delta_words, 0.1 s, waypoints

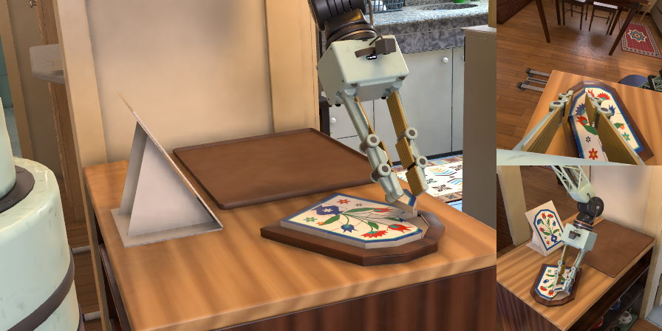R 217 358 1031, 22 80 -56, -93 -1 -37, 32. Camera 439, -2 29 96, 100 7 0

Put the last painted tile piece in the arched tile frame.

R right 13 down 5 near 17 cw 4 tipright 1 close 15
